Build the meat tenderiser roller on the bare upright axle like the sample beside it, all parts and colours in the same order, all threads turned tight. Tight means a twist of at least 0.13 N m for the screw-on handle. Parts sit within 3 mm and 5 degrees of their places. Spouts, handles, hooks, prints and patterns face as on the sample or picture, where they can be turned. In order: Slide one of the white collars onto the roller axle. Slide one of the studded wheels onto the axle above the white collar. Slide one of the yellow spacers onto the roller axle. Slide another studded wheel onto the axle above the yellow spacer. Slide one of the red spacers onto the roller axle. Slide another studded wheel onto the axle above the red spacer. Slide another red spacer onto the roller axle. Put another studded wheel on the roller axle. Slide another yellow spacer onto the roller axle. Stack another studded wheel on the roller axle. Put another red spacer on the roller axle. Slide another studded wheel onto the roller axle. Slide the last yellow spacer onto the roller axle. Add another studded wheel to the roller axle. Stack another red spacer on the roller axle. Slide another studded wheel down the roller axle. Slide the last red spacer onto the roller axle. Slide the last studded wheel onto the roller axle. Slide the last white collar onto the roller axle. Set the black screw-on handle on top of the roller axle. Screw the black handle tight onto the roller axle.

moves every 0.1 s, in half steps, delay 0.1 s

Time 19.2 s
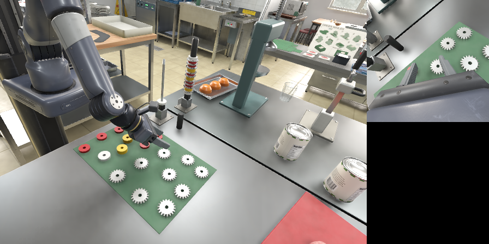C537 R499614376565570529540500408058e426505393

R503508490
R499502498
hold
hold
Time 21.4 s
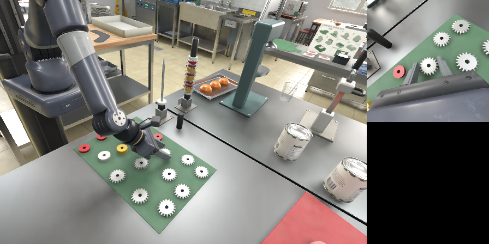C537 R501622374565570528540500408047e429510391

hold
R498498501500500500496
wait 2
R498482501
R498460504
R495434517
R494412531
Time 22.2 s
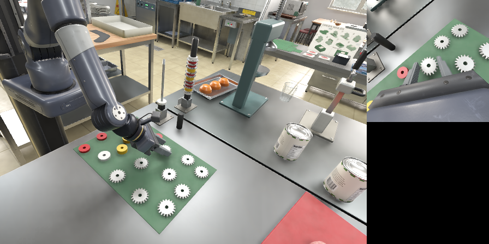C537 R500614376565570528540500408047e426504394

R491400543
R487398551
R484400554
R484402554
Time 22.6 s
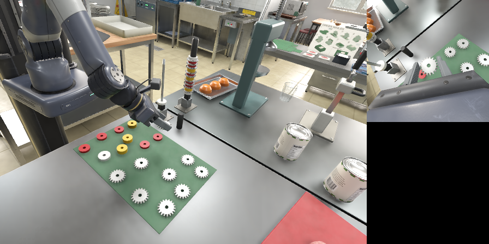C537 R498592386565570528539500408047e416489408

R485404558
R483406559
R481408563
R481408566
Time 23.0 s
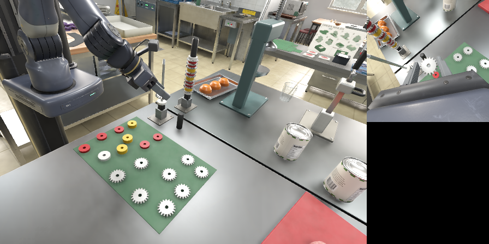C537 R494572399565570528540500408047e403478423

R485414574
R487424580
R492442583
R499462582
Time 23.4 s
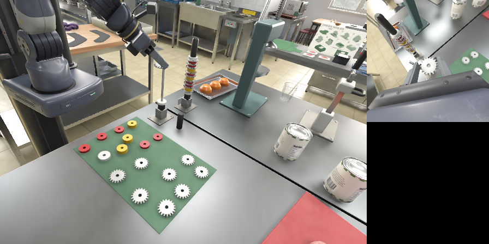C537 R492556416565571528540500408047e389473436

R505486567
R506506546
R505516522
R502516506
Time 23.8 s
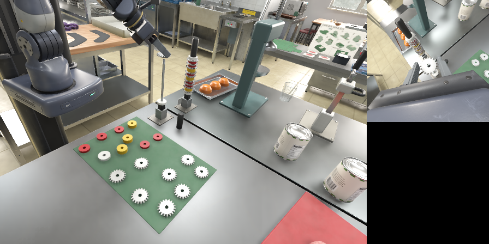C537 R493555427565571528540500408047e387473439

R499514498
R499512498
hold
hold
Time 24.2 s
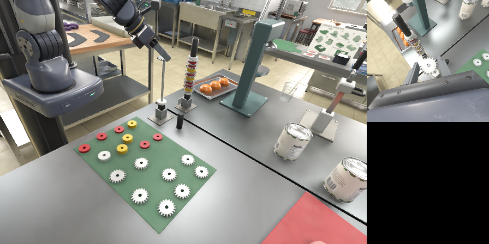C537 R493558427565571528540500408047e388473438

hold
hold
hold
hold
R497500500
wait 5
R499500498
hold
hold
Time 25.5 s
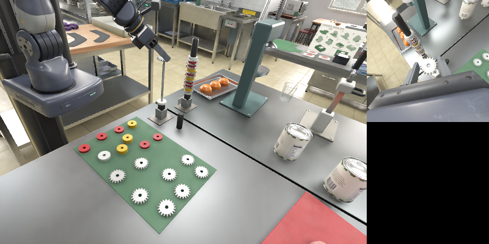C537 R493558427565571528540500408047e388473438

hold
R499514498
R499536498500502500500
R499564498500508500500
R500588500500512500500
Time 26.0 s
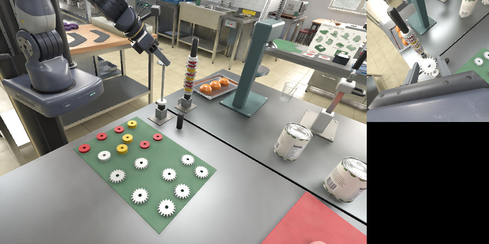C537 R493566427566570527537500407047e392474437

R500600500500512500500
R500602500500514500500
R499598498500514500500
R498592497500512500500
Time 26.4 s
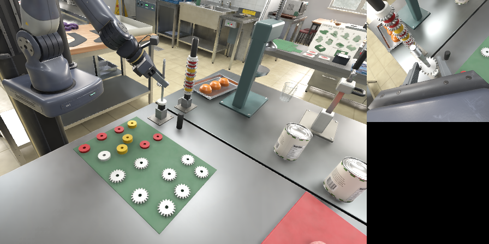C537 R493588427568570520528500404047e407478432

R496574498500508500500
R499548498
R499528498500502500500
R500512500500502500510
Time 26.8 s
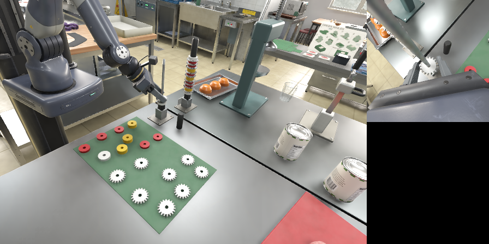C537 R493600426569571517524500403047e417483429

R498502501
hold
hold
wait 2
R485492497
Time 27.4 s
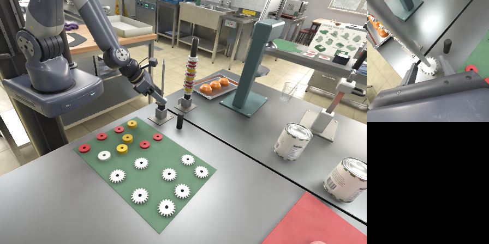C537 R493601426569571517524500403057e418483429

R471488492
R463486489
R462492487500498500500
R454508475500496500500
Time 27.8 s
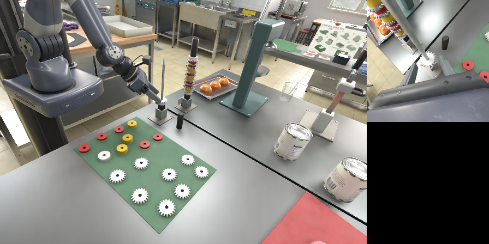C537 R485599424569571517524500403057e412481428

R446530464500492500491
R440546456500484500500
R437554450500480500493
R441550452500482500500
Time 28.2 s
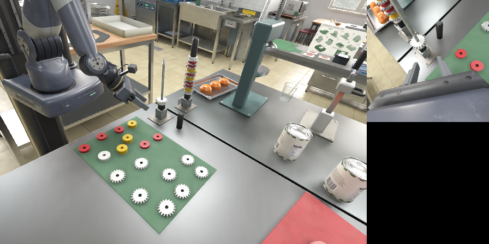C537 R474607415567570524534500406046e414485416

R451544457500486500500
R468534472
R483524485
R493512495
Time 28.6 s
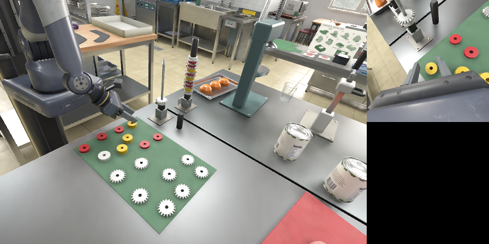C537 R466615409565570528540500408046e416491404

hold
hold
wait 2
R499514498
R499526498
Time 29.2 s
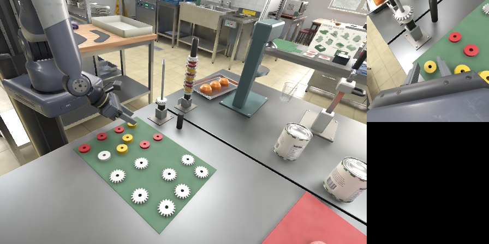C537 R466617408565570528540500408046e417492403

R500530500
R498524501
R498514501
hold
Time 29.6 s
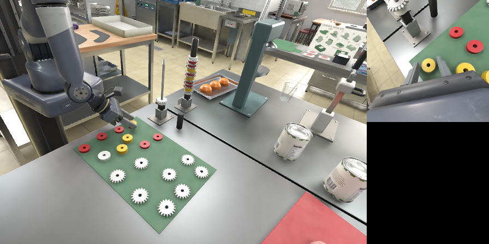C537 R466622408565570528540500408046e421496399

hold
R500500500500500500485
hold
hold
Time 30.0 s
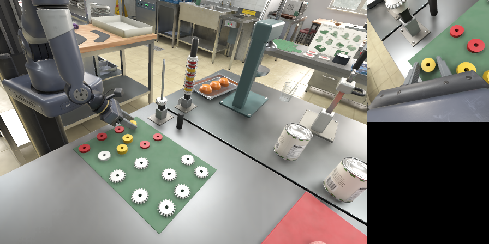C537 R466622408565570528539500408038e421497399

R497498500
hold
hold
hold
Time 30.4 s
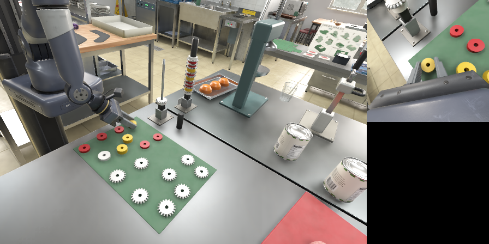C537 R466622408565570528539500408034e421497399

hold
R500484500
R500464500
R500436503
R502412506
R505398509
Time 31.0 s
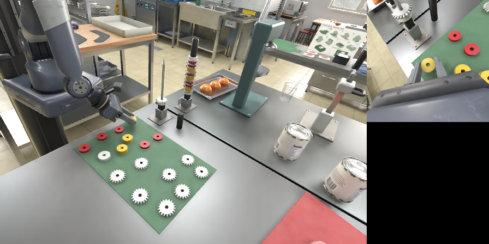C537 R467612409565570528539500408034e412486409

R506396511
R510394515
R514396517
R519398518
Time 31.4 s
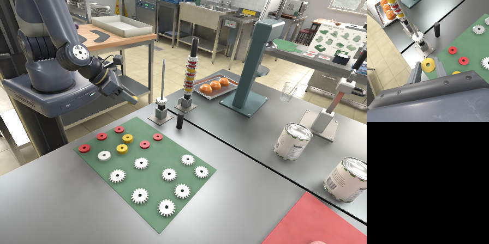C537 R468589412565571528540500408034e395475427

R525400521
R533402525
R540406527
R549414533
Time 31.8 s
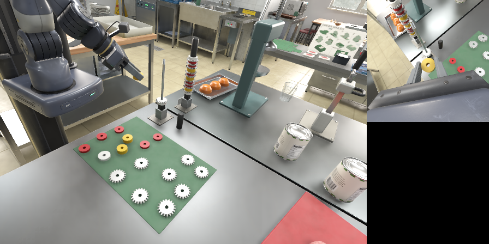C537 R474568417565571528540500408034e382473439

R559424535
R563450534
R561474531
R546498522
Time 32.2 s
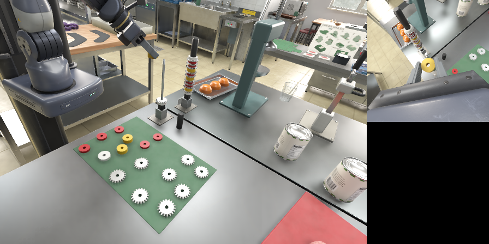C537 R487554424565571528540500408034e383473440

R530512512
R514518504
R503516500
R497512500
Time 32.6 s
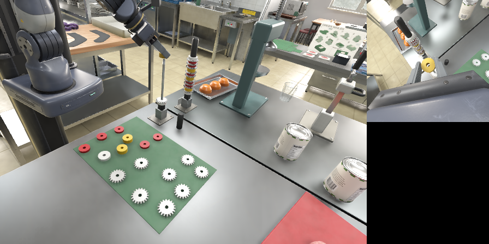C537 R493557427565571528540500408034e388473439

R497510500
R499506498
hold
hold
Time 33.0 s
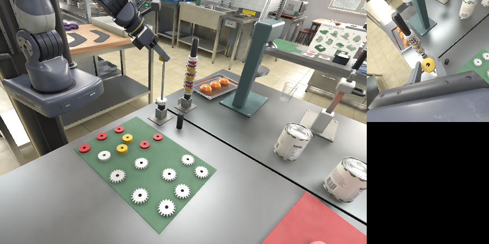C537 R493559427565571528540500408034e388473438

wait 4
R500514500
R500532500
R499560498
R497584500
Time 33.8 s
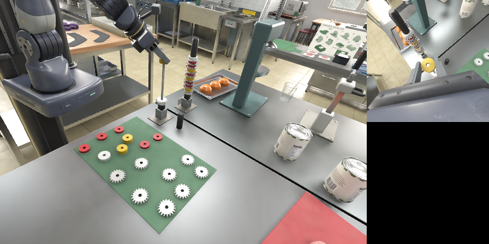C537 R493564427565570528540500408034e393474436

R499596498
R500600500
R499598498
R497590500
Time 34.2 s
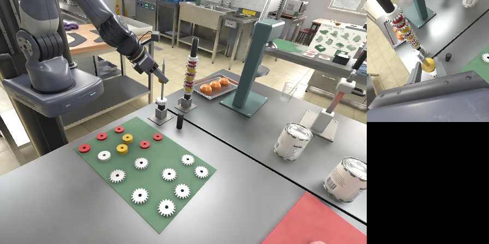C537 R493585427565570528540500408034e408479430

R497568500
R497546500
R497524500
R500512500500500500510
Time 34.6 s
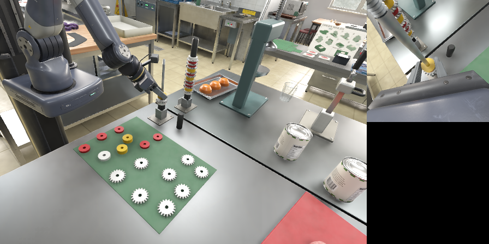C537 R493598427565571528540500408034e417483426

hold
hold
R497498500
hold
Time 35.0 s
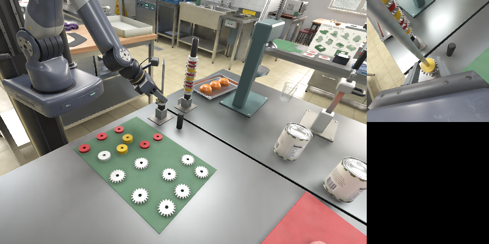C537 R493599427565571528540500408044e418484426

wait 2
R486492496
R473488488
R464484480
R460484473500500500503
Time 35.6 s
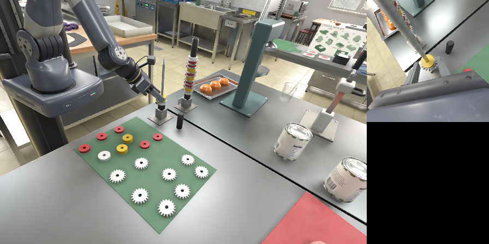C537 R489597424565570528539500408044e413482425

R466490451
R474500426500500500508
R483512411
R490522403500500500503
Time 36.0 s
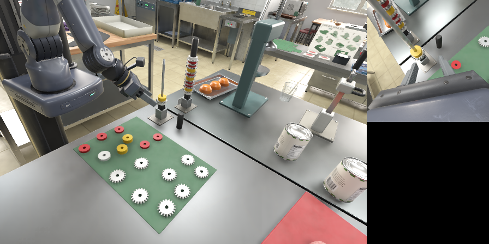C537 R483597410565570528539500408055e411482418

R494528403
R496532401498500501500
R495536404
R497538403
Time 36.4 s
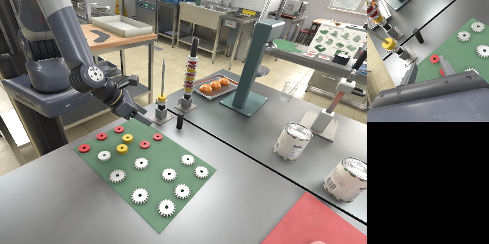C537 R482605386565571528540500408058e414490404

R500536403
R501534405
R502530416
R502526429
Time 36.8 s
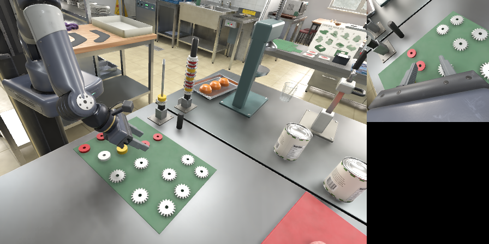C537 R482612368565571528540500408058e416500390

R503520452
R503514475
R501506492
R499502498
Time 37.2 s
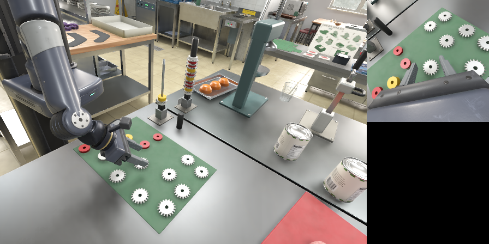C537 R483615361565571528540500408058e417505385

hold
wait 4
R500498503
hold
hold
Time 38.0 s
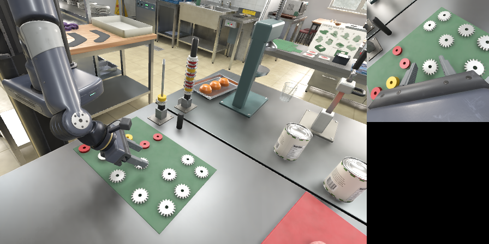C537 R483615361565571528540500408058e417505385

R498498501
hold
R498500501
R498512501
R500526500
R501530502
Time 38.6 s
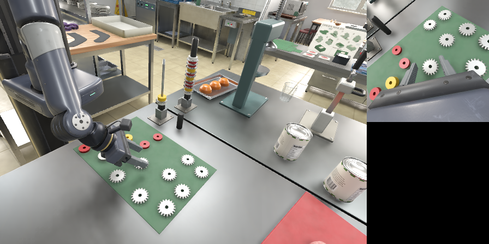C537 R483618361565571528540500408058e418507384

R501524502
R498512501
hold
hold
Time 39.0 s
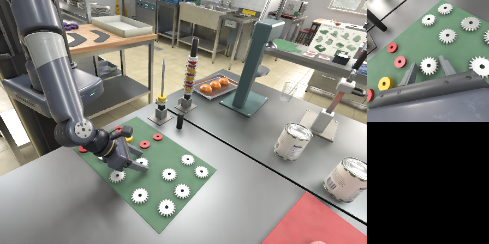C537 R483622361565571528540500408058e419509383

R498498501500500500486
hold
hold
hold
hold
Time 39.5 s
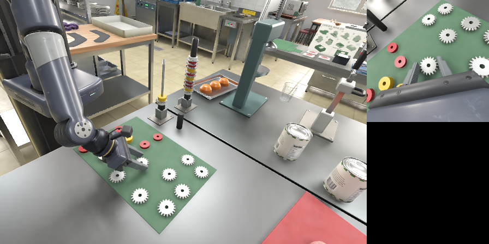C537 R483622361565571528540500408047e419509383

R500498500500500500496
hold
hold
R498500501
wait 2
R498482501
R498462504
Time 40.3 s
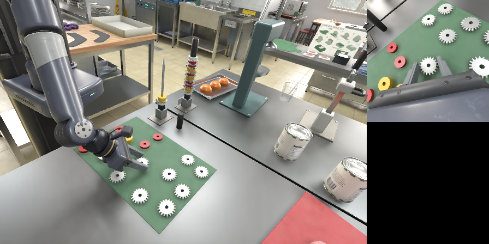C537 R483622361565571528540500408047e418508383

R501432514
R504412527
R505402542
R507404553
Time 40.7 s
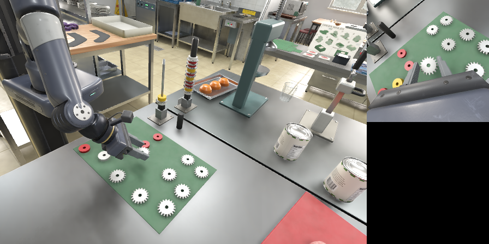C537 R484606365565571528540500408047e414496394

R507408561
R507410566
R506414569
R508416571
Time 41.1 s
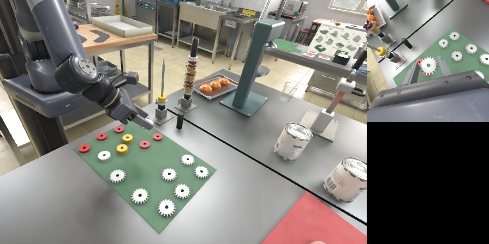C537 R486586379565571528539500408047e407484410

R507420573
R508422578
R508424581
R509430582
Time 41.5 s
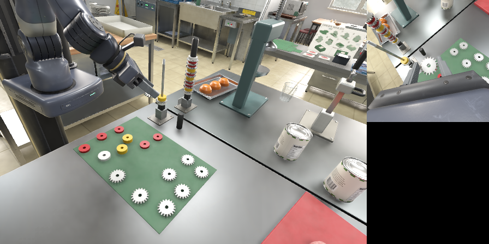C537 R488569395565571528540500408047e397476426

R512434585
R513440590
R513456590502500499500
R515472583
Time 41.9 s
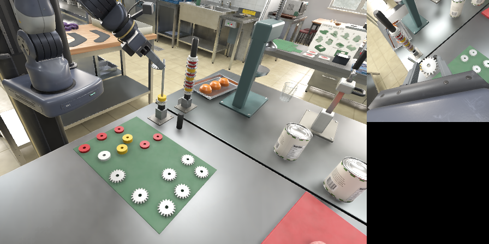C537 R490556414565571528540500408047e388473437

R514494563
R510512541
R504516517
R500514503
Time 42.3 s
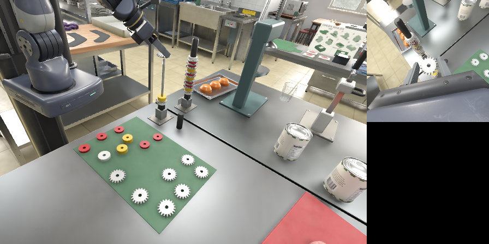C537 R493555427565571528540500408047e387473439

R499514498
R499512498
R499506498
hold
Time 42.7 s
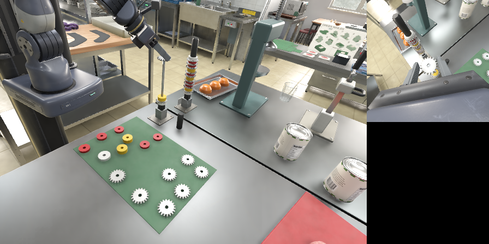C537 R493558427565571528540500408047e388473438

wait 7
R499500498
hold
hold
hold
R499518498
R499542498499502498500
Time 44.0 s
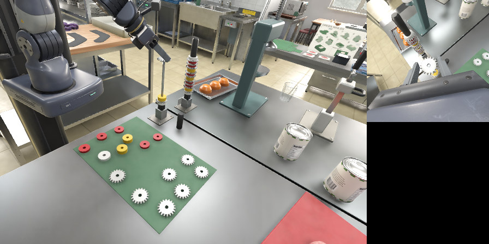C537 R493559427565571528540500408047e389473438

R499572498499506498500
R498598501500510500500
R502610499500512500500
R499606498500512500500
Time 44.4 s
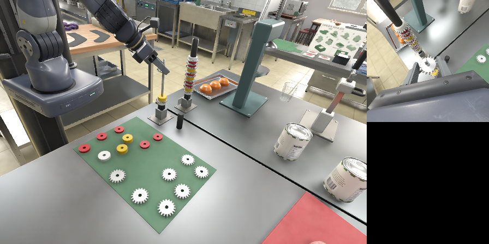C537 R493576427567570525535500406047e400476434

R497588500500510500500
R497566500
R499538498500502500500
R499518498500502500510
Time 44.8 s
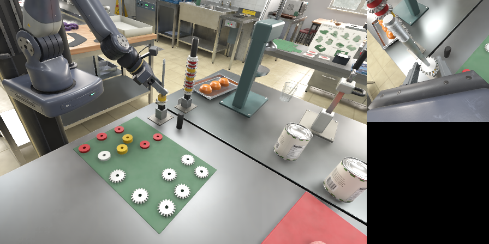C537 R493594426568570521529500404047e412480430

hold
hold
hold
hold
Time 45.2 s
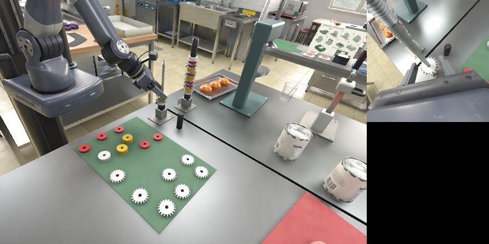C537 R493595426568570520528500404057e413481430

hold
R499500498500500500488
hold
hold
R498498501
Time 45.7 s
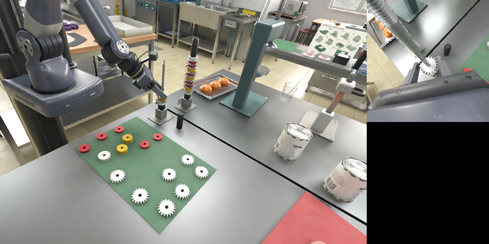C537 R493595426568570520528500404047e413481429

R498498501500496500500
R500498500500490500500
R499500498500486500500
R497500500500488500500
